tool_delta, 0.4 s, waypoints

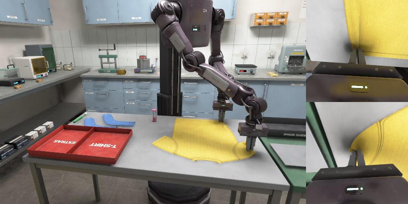R 439 494 770, 1 100 0, -98 1 18, 5. L 414 494 1090, 0 100 0, -98 0 18, 4. Base. Camera 509, -1 32 95, 100 2 0

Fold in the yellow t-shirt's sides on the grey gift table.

R499505502499499500501 L499505503500500500499 B500500500
